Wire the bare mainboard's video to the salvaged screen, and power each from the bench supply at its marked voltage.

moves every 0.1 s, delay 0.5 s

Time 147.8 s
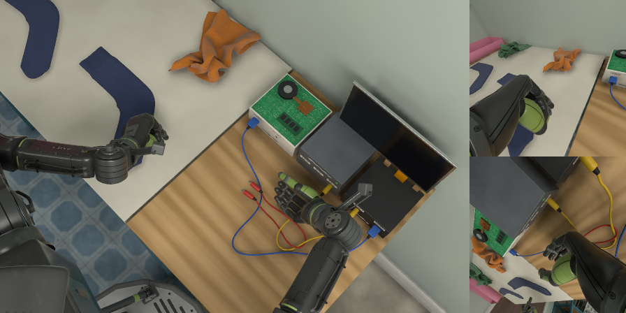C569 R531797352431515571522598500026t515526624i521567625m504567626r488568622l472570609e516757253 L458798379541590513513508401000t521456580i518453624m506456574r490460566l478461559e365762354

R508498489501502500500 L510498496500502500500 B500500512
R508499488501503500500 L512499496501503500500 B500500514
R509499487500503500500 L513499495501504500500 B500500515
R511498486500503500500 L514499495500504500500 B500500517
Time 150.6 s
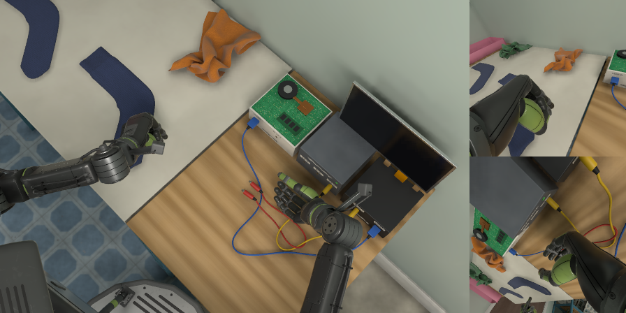C569 R531797352431515571522598500026t515526624i521567625m504567626r488568622l472570609e531769246 L458798379541590513513509401000t521456580i518453624m506456574r490460566l478461559e368778336

R507499490500502500500 L510499497 B500500513
R506500491500502500500 L509499497500502500500 B500500511
R505498492500502500500 L508499497500502500500 B500500510
R504498493 L506499498500502500500 B500500508
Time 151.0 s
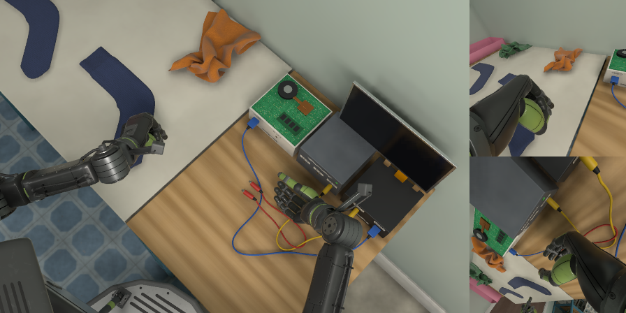C569 R531797352431515571522598500026t515526624i521567625m504567626r488568622l472570609e533770245 L458798379541590513513508401000t521456580i518453624m506456574r490460566l478461559e368779333

R503499495500501500500 L504499498 B500500506
R502499496 L503499498 B500500504
B500500503
hold
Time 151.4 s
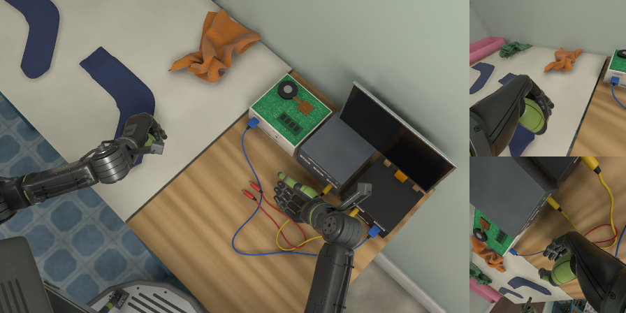C569 R531797352431515571522598500026t515526624i521567625m504567626r488568622l472570609e534770245 L458798379541590513513508401000t521456580i518453624m506456574r490460566l478461559e369779331

hold
hold
Rt500498501i500502501m500499499
Rt500490502i499513502m500490492r500494497l501498500
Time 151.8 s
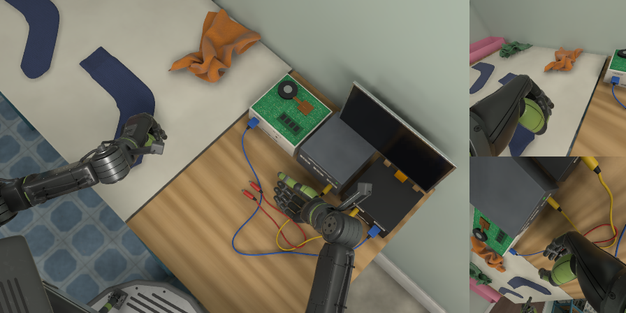C569 R531797352431515570522598500026t515526624i521567625m504567626r488568622l472570609e535769245 L458798379541590513513508401000t521456580i518453624m506456574r490460566l478461559e369780330

Rt500476501i497526501m501478475r501481484l504485494
Rt500469499i495531498m502479461r502472464l506473479
Rt500473497i495523496m501490466r502479456l505474462
Ri497512497m501499478r501493465l502487462
Rm500499489l501497477
Rm500499494r500500496
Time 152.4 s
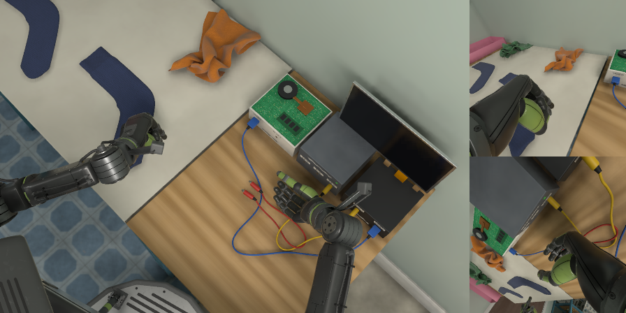C569 R530797352431515570522598500033t515520626i520576627m504560620r488564619l473568609e535769245 L457798379541590513514508401000t521456580i518453624m506456574r490460566l478461559e369780330

Rt501500500i500498501r500501497l500500495
R498499499500498498500t501511501i500484500r500501498 L501497501498501499500
R496499499500496494500t500514501i500487501 L504494503494501497500
R494499499500493489500t500513498i500489497 L508491506490502494500
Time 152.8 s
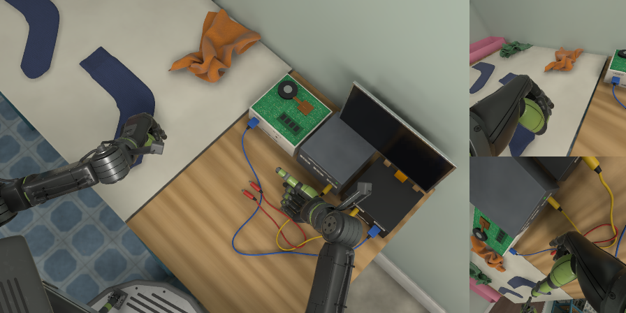C569 R530797352431515570522598500070t515489623i515604624m506544578r490539570l479539567e535769245 L457798379541590513514508401000t521456580i518453624m506456574r490460566l478461559e369780330

R492499499500490486500t500510492i501488484 L511489509486503493500
R491499499500489485500t501512485i501487483 L512488510484503492500
R491499499500489485500t500510485i501491487 L512489510484503492500
R491499499500489485500t501512490i501490496 L512491510484503492500
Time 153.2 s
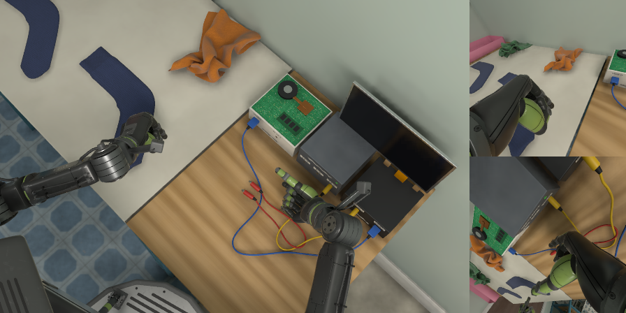C569 R530797352430517569524597501058t515495624i515594625m506543574r490540566l478539560e535769245 L458797379542590511513506401000t521456580i518453624m506456574r490460566l478461559e369780330

R490499499500488485500t501511496i501495500 L512493510484503492500
R490499499501488485500t501509498i500495500 L512497509484503493500
R490499499501489485500t500502499i500496500 L513500509484503493500
R490500498501489484500t500499500i500497500 L513503510484503493500
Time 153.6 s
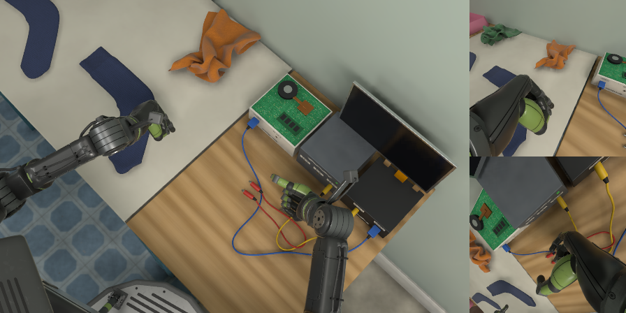C569 R527798352425531559542590506033t516512613i516578609m506543574r490540566l478539560e536767246 L463793382552585491509484402000t521456580i518453624m506456574r490460566l478461559e373777334

R490499498502489484500t500499500 L513506510484503493500
R489499499503489485500t500499500 L513510510484503493500
R489500499504489486500t500504499i501494498m500500499r500500499l501500499 L513512509484503493500
R489500498505489486500t500502500i500499500m500501500r501500500l501500500 L513513509484502494500
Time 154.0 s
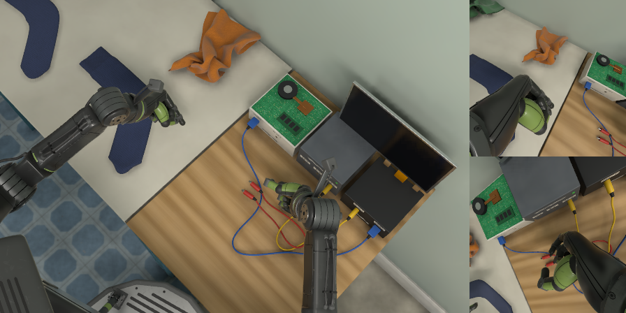C569 R524798351425546547558580514018t517524607i517571608m506543574r490540566l478539560e538766248 L469791385559576471502463407000t521456580i518453624m506456574r490460566l478461559e379774339

R490500497505489485500t501506499i501495499m500500499r500500499l500500499 L512514509484502495500
R490500497506489486500t500501501i499502501m500500501r500500501l500500501 L510513507487502495500
R489500498507489486500 L507510505491502496500
R489501498507489486500 L504506502495501498500
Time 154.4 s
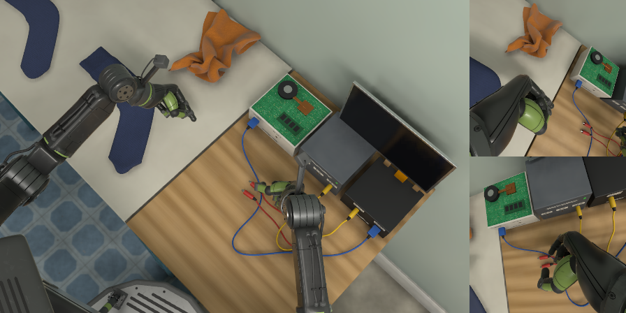C569 R520799350431563536572563529017t517523606i517568608m506543574r490540566l478539560e538764249 L476794389565557449492439421000t521456580i518453624m506456574r490460566l478461559e387771342

R489500498507489487500t500499500i500501500
R489500497507489487500l500500499
R489501497507489487500r500500499
R489502497508489487500
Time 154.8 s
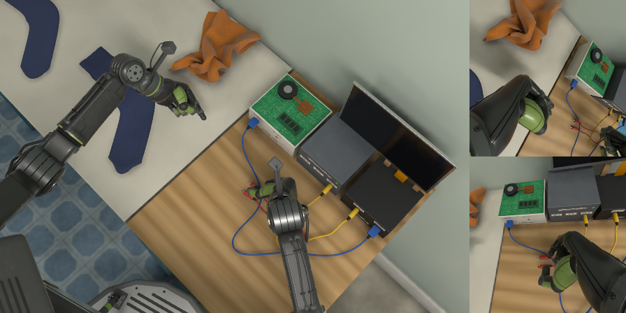C569 R516800349440574531577544546012t517528606i517566607m506543574r490540566l479539560e539764247 L481800392567539436483425436000t521456580i518453624m506456574r490460566l478461559e397766345

R489504497508488487500
R491514497506490489500
R494526498505494492500e494507495
R496531499503497496500
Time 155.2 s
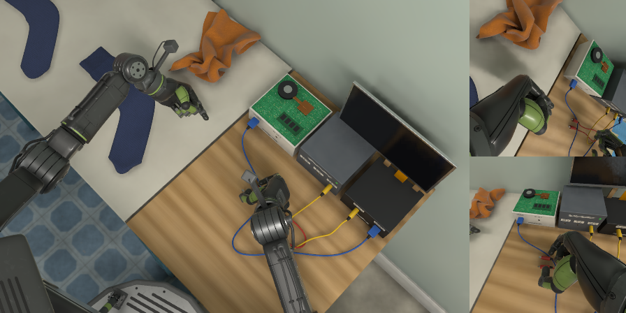C569 R512801348451582530575522563014t517526607i517567608m506543574r490540567l479539560e539765244 L482801393567536435482423439000t521456580i518453624m506456574r490460566l478461559e400764346

R498526500
R499516499
R499506499
hold
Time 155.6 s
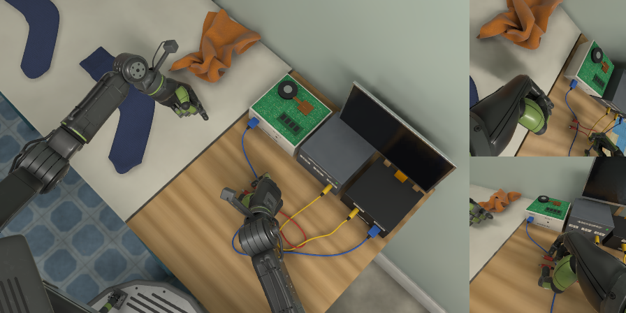C569 R509806347460586531566503575014t517526607i517567608m506543574r490540566l478539559e538767241 L482801393567537435482423438000t521456580i518453624m506456574r490460566l478461559e400764346

hold
hold
hold
hold
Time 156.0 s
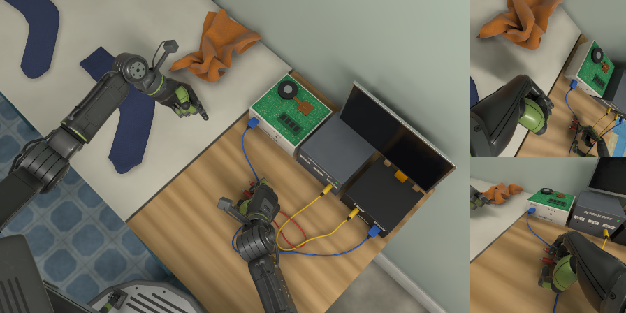C569 R508816347462586532565500576014t517526607i517567608m506543574r490540566l478539559e535770240 L482801393567537435482423438000t521456580i518453624m506456574r490460566l478461559e400764346

R498498500 L498499499
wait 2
R500500500500499499500
R504505500500497499500
R507511499500495500500
R507513499500496500500
R503511499500498500500
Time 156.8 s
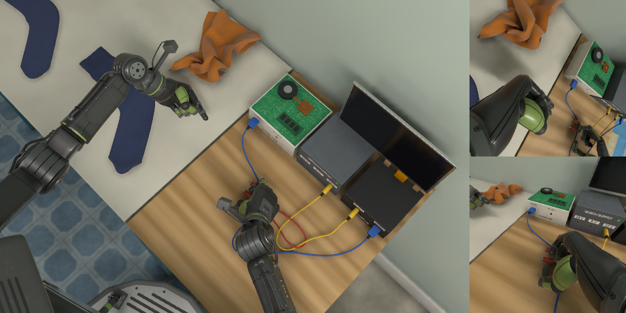C569 R508816348462586532565500576014t517526607i517567608m506543574r490540566l478539559e535770240 L482801393567537435482423438000t521456580i518453624m506456574r490460566l478461559e400764346

R500510499
R499510499
R500510498499500500500i499501501
hold
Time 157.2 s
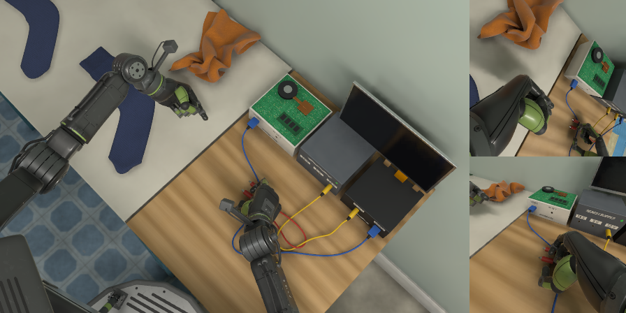C569 R510819348461587531562500579014t517526607i517567608m506543574r490540566l478539559e536769240 L482801393567537435482423438000t521456580i518453624m506456574r490460566l478461559e400764346

Ri498502502
hold
R499508496i498503502
R499504496i498503503
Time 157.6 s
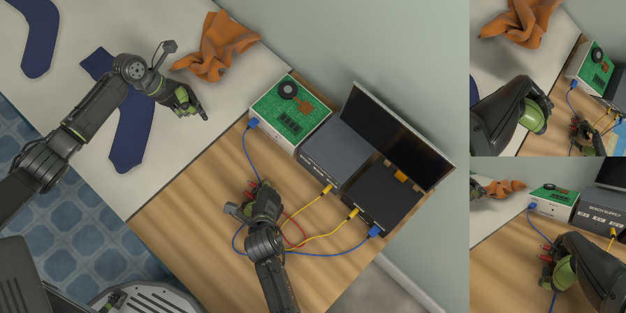C569 R510822348460586531560499580013t517526607i518566607m506543574r490540566l478539559e535770240 L482801393567537435482423438000t521456580i518453624m506456574r490460566l478461559e400764346

R499499496i498503503
R499492497
R499487497
R497484497i500500499
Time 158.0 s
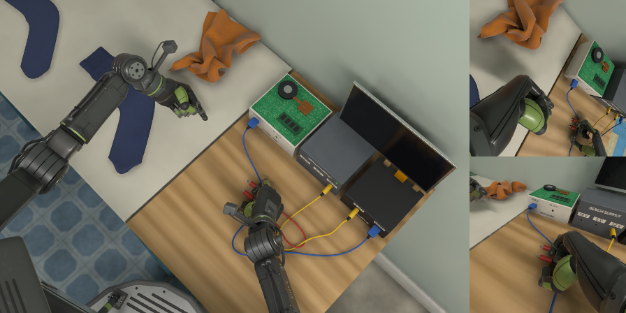C569 R511822348461586532560497580013t517526607i518566606m506543574r490540566l478539559e535770240 L482801393567537435482423438000t521456580i518453624m506456574r490460566l478461559e400764346

R494486496i500499499
R495491497i500498499 L498499499
R498496498i500499499
hold
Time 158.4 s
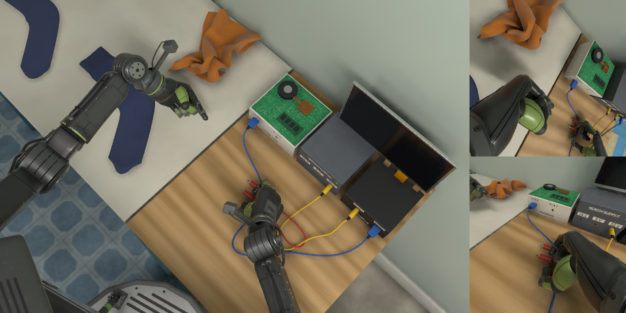C569 R510821348461587530560499580015t517526607i517569609m506543574r490540566l478539559e536769240 L482801393567537435482423439000t521456580i518453624m506456574r490460566l478461559e400764346

hold
R496506502500503500500t500503500i500497500
R493512504500506500500t501504499i501496499m500500499
R493514503500505500500t500502500i500497500m500501500e489511505
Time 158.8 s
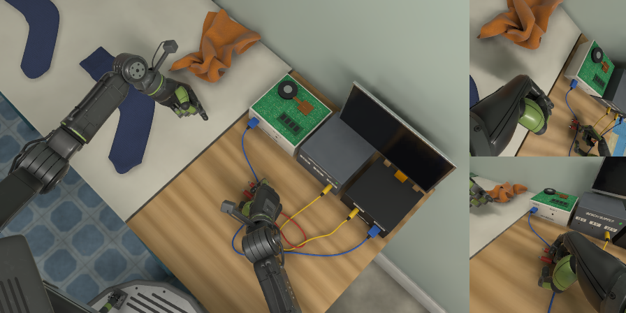C569 R509816347460587530560500580015t517526607i517569609m506543574r490540566l478539559e537768239 L482801393567537435482423438000t521456580i518453624m506456574r490460566l478461559e400764346

R497511500500503500500t500505498i501494498m500500499r500500499l501500499e494506502
R500508498t500499500i500499500m500500501r500500501l501500500e497503499
R502508496500501500500t500499500i500502501r500500501e498502498
R502510495t500498501i499504502l500500501e499501497
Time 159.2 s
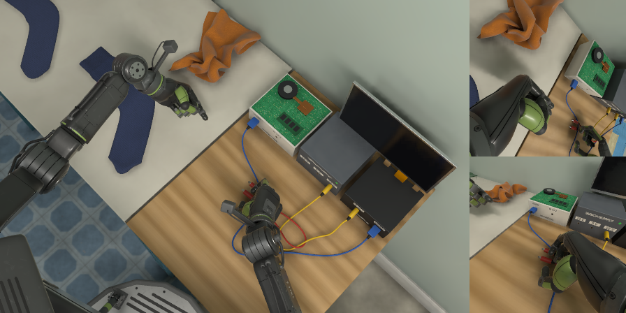C569 R509817347461587531561500579014t517527607i517568608m506543574r490540566l478539559e536769239 L482801393567537435482423438000t521456580i518453624m506456574r490460566l478461559e400764346

R503511494i499504503
R502510494i498505504
Ri498505505
Ri497506506
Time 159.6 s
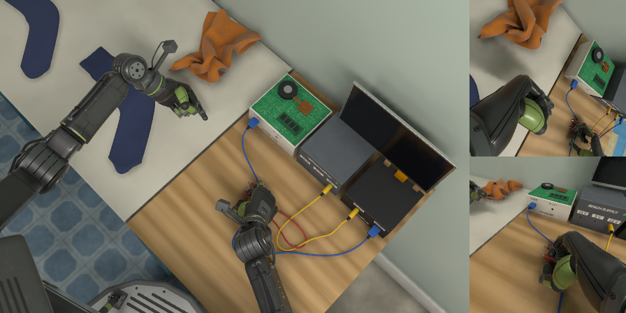C569 R508821348462586533565500576006t517531605i518562606m506543574r490540565l479539559e533772240 L482801393567537435482423438000t521456580i518453624m506456574r490460566l478461559e400764346

Ri497507506
R501510494i497507507
R499509493i497508507
R496507491
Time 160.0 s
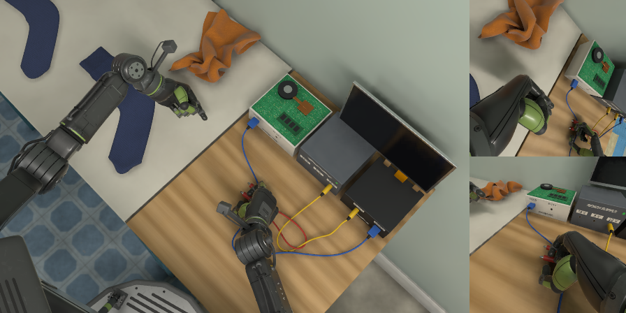C569 R508822348462586534565499576008t517529606i519562604m506543575r490540566l479539560e533772239 L482801393567537435482423438000t521456580i518453624m506456574r490460566l478461559e400764346

R494508489i497508507
R493510488i497507506
R493513487
R494514488
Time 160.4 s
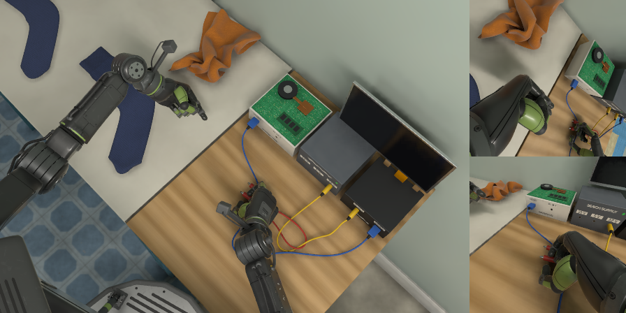C569 R508821348462586534565498576009t517529606i518563605m506543575r490540566l479539560e533772239 L482801393567537435482423438000t521456580i518453624m506456574r490460566l478461559e400764346

hold
Ri498504504
R498514494i498503504
hold
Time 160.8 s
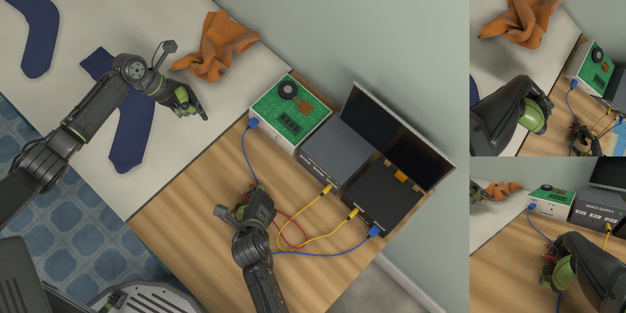C569 R506820345463586535566498576010t517529606i517566608m506543575r490540566l479539560e532772237 L482801393567537435482423438000t521456580i518453624m506456574r490460566l478461559e400764346

Ri498504504
hold
hold
hold
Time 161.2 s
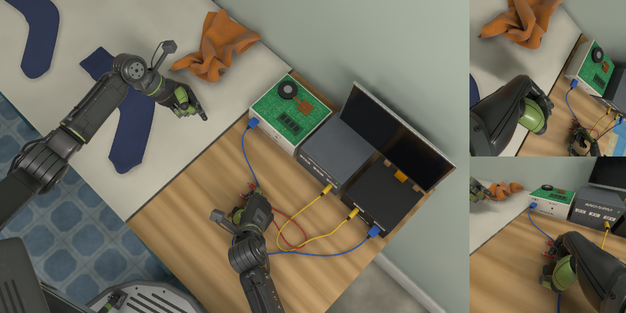C569 R505821344463586535566497576010t517529606i517566608m506543575r490540566l479539560e532773235 L482801393567537435482423438000t521456580i518453624m506456574r490460566l478461559e400763347

Ri498503504
hold
hold
hold
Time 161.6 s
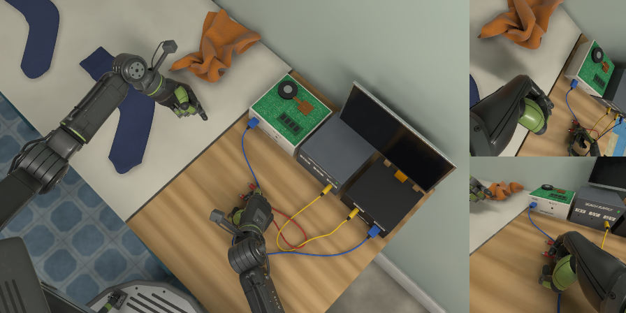C569 R505821344463586535566497575010t517529606i517566608m506543575r490540566l479539560e532773235 L482801393567537435482423438000t521456580i518453624m506456574r490460566l478461559e400763347

hold
hold
hold
R498507496
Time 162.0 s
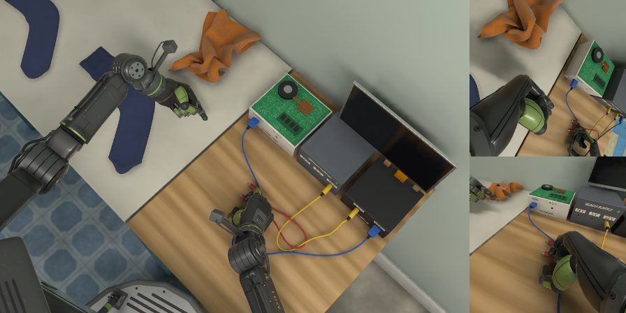C569 R505821344463586535566497575010t517529606i517565608m506543575r490540566l479539560e532773235 L482801393567537435482423438000t521456580i518453624m506456574r490460566l478461559e400763347

R498500497t500494500i497510503
R498493500t498484504i495522504
R500487501t498485503i495523502
R502485502t498491502i495517500
R504486502i499499499
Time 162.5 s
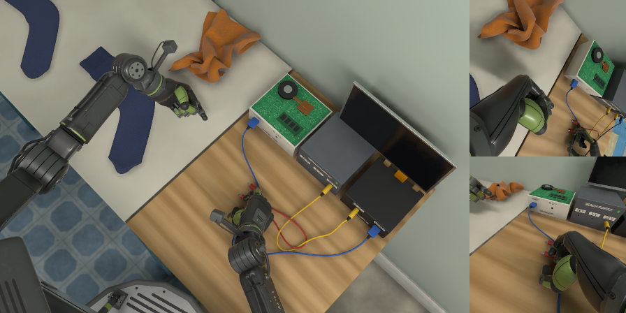C569 R505821344463586535566497575010t517529606i517565608m506543575r490540566l479539560e532773235 L482801393567537435482423438000t521456580i518453624m506456574r490460566l478461559e400764347

R504488501i501492499
R504490501i501491499
R503494501i501495499
hold
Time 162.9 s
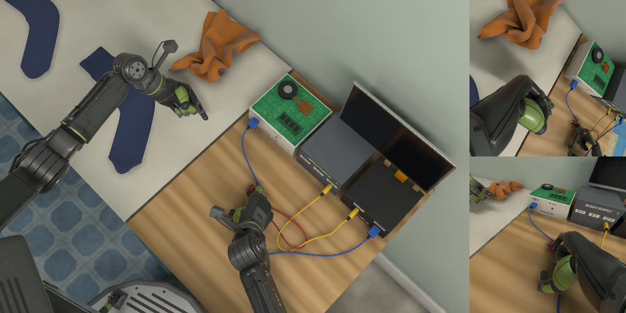C569 R505818344462587533566500575033t516516609i514585613m506543575r490540566l479539560e533772236 L482801393567537435482423439000t521456580i518453624m506456574r490460566l478461559e400764346

hold
R499499499
hold
hold
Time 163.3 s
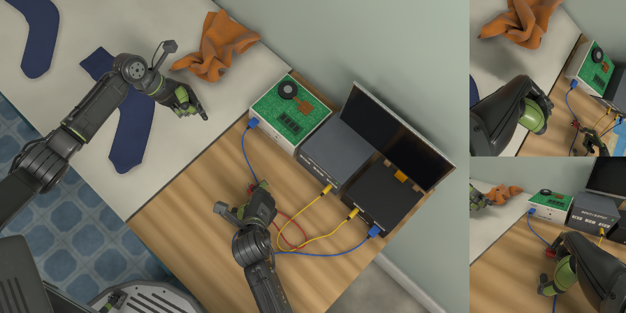C569 R507813345462587533566500575034t515514610i515582611m506543575r490540566l479539560e535770237 L482801393567537435482423438000t521456580i518453624m506456574r490460566l478461559e399764346

R499499495500496500500t502511497i502488497 L503499494504502499500
R500498491500492500500 L507499488509504499500
R502497486500489500500t502510497 L511500482513506498500
R502497483500487500500t500499499i500497499 L514500479516507498500
R501497483500486500500t500501498i501493497m500500498r500500498l500500498 L515500477517507498500
R501497485500487500500t500499500i500499500m500501500r500500499l500501500e516477493 L515500477518507497500e494512489
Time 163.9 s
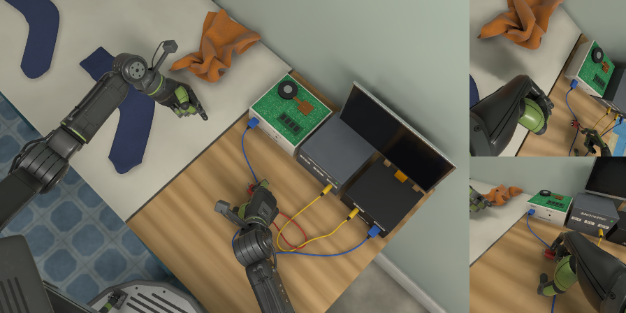C569 R507813345462586533565500576033t515514610i515580611m506543575r490540566l479539560e535770237 L482801393567537435482424438000t521456580i518453624m506456574r490460566l478461559e400764346

R501497488500490500500t501503500l500500501 L515501478518507497500e490508494
R501498491500493500500t500504499i500497499m500500499l501500500 L514501478517508498500e491506496
R499499495500496500500t500502500i500501500m500500501r500500501l500499500 L514501478517508498500e495507493
L514501477517507497500e498508490
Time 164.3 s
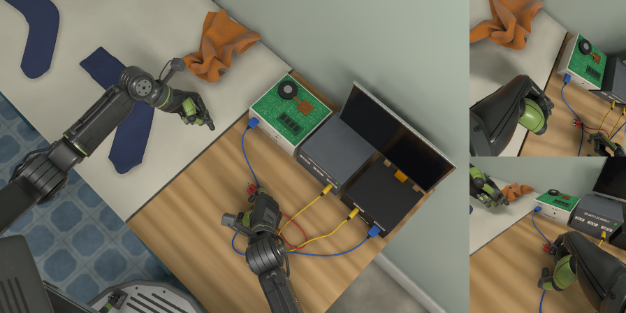C569 R508812338457587525551500586017t517523606i517568607m506543575r490540566l479539560e540764233 L487802385562549438474438426000t521456580i518453624m506456574r490460566l478461559e398769342

Rm500500501 L514500477517507497500
L514501477518508497500
Rl500501500 L514501477518508497500
L514502477517507498500
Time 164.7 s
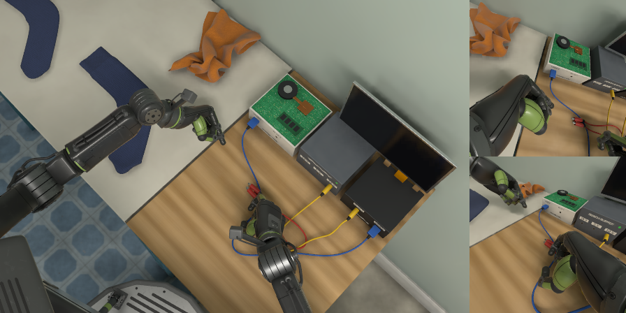C569 R509812334454587519539500592013t517527605i518565607m506544573r490540565l479539559e546756230 L494803376557562446464460416000t521456580i518453624m506456574r490460566l478461559e395773339

L516503475517507498500
L517506474515507498500
L517510475510504498500
L516514478505502499500
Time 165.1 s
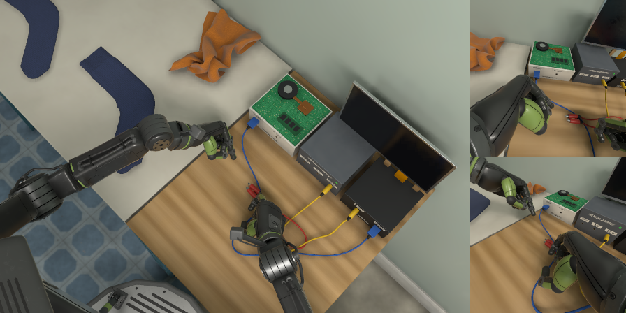C569 R509812334454587519539500592014t517526606i517568607m506544574r490540566l478538559e546755230 L501804367554573458453485413000t521456580i518453624m506456574r490460566l478461559e394777334

L514513481
L510511486501500500500
L505506492
hold
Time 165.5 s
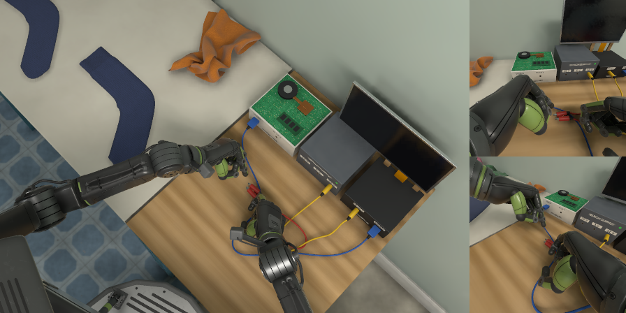C569 R509812334454587519539500592014t517526606i517568607m506543574r490540566l478539559e546755230 L508807358552580470444506417000t521456580i518453624m506456574r490460566l478461559e396780329

hold
hold
hold
L500506500
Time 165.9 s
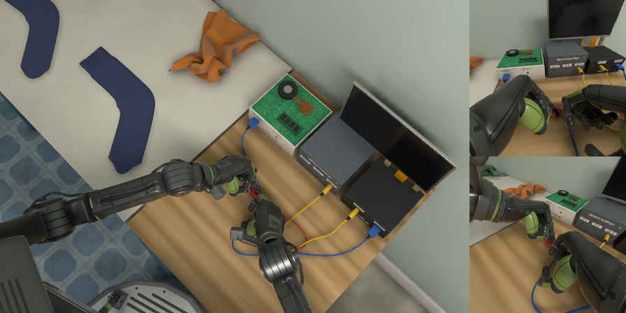C569 R509812334454587519539500592014t517526606i517568607m506543574r490540566l478539559e546755230 L514812350552581472443509418000t521456580i518453624m506456574r490460566l478461559e401782323

L500513501
L499514502
L497511503
L495508504
L493509505i499498501
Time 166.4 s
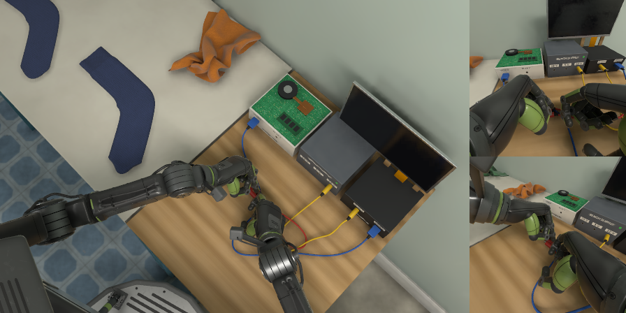C569 R509811334454587519539500592014t517526606i517568607m506543574r490540566l478539559e546755230 L514813350552581472443509418000t521456580i518453624m506456574r490460566l478461559e401782322

L495505505i499498501
L495503504
L493505505
L493506505
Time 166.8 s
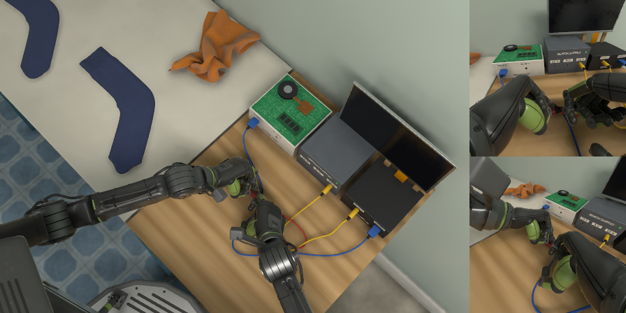C569 R509811334454587519539500592014t517526606i517568607m506543574r490540566l478539559e546755230 L514818351552581472443509418000t521456580i518454624m506456574r490460566l478461559e402783322

L494507504i499497501
hold
Li499496501
L495506501i499494502
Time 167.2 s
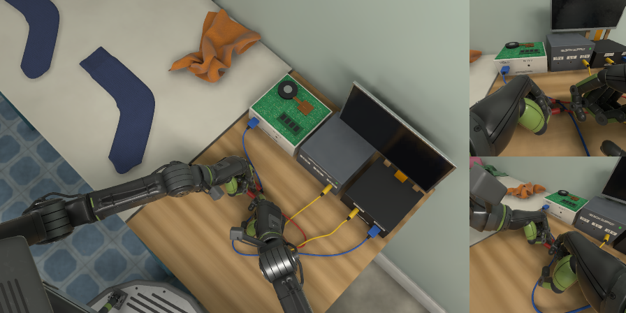C569 R509811333454587519539500592014t517526606i517568607m506543574r490540566l478539559e546755230 L513820353553580472443509418000t521456580i518454624m506456574r490460566l478461559e400782323

Li499495502
hold
Li499493502
Li499494502
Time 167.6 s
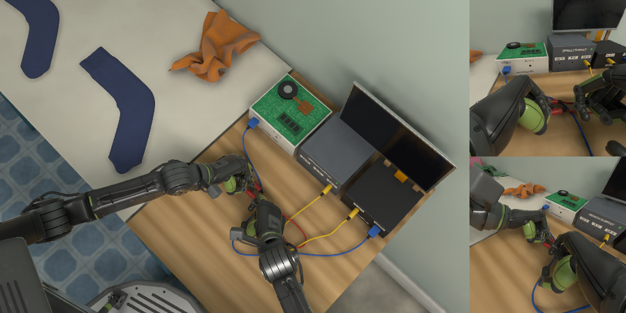C569 R509811333454587519539500592014t517526606i517568607m506543574r490540566l478539559e546756231 L512820354553580472443510418000t521456580i518455623m506456574r490460566l478461559e400782323

Li499495502
hold
L494504498i498493502
L492501495
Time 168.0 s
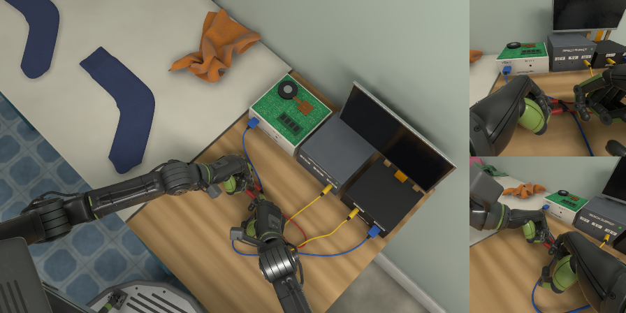C569 R509811334454587519539500592014t517526606i517568607m506543574r490540566l478539559e546756231 L512820354553580472443510418000t521456580i518455624m506456574r490460566l478461559e399782323

L489501492
L487502490i499499500
L486503489
L487503488i500504499
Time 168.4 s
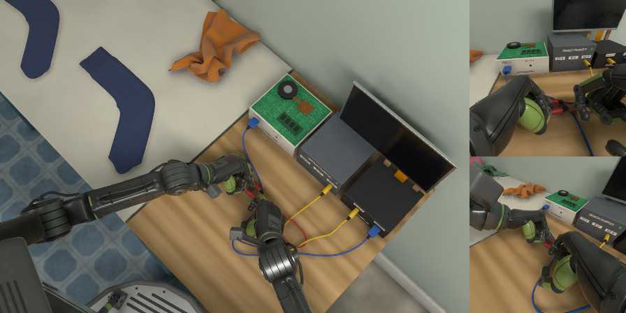C569 R509811333454587519539500592014t517526606i517568607m506543574r490540566l478539559e546756231 L512820354553580472443509418000t521456580i518454624m506456574r490460566l478461559e399782323

L488503489i500502500e488504497
L489503490
L492502494i500501500
Li500503499
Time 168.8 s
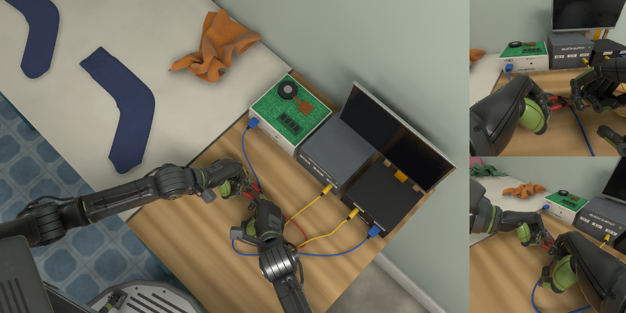C569 R509812334454587519539500592014t517526606i517568607m506543574r490540566l478539559e546756231 L508819351553580473443509418000t521456580i516447626m506456574r490460566l478461559e396784321

hold
Li500505498
Li501505498
Li501506498
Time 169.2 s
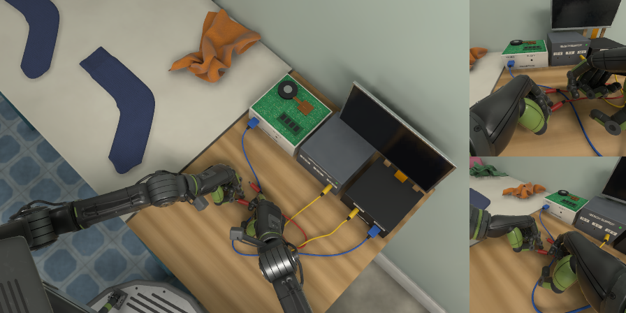C569 R509812334454587519539500592014t517526606i517568607m506543574r490540566l478539559e546756230 L504820347553580473444509418000t521456580i516448626m506456574r490460566l478461559e391786319

Li500503499
Li500503499
hold
hold
